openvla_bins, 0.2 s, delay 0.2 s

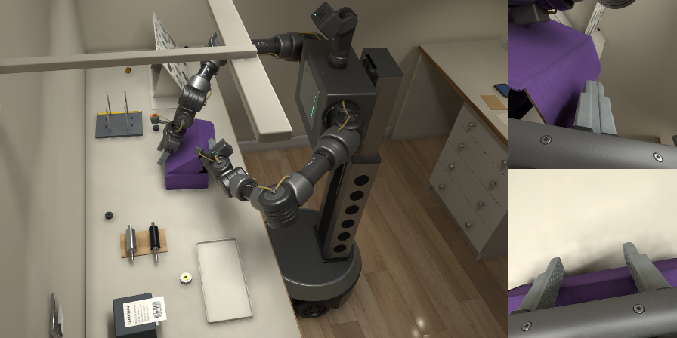R -356 -54 1870, -52 66 54, -15 -69 71, 70. L -153 -97 1782, -25 -52 81, 74 -65 -19, 0. Base. Camera 1341, 7 -72 -69

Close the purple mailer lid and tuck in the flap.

128 128 128 128 128 128 162 121 137 135 125 113 143 0 128 128 128
